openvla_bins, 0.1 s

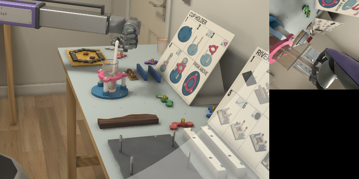R -71 -163 1663, -71 25 -66, 71 29 -64, 0, tips 16 36 104, 19 58 104, 7 33 70, -8 29 64, -17 31 56. Base. Camera 659, 4 -93 -37

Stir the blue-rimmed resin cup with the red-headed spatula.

120 128 128 128 128 128 0 128 128 128 128 128 128 128 128 128 128 128 128 128 128 128 128 128 128
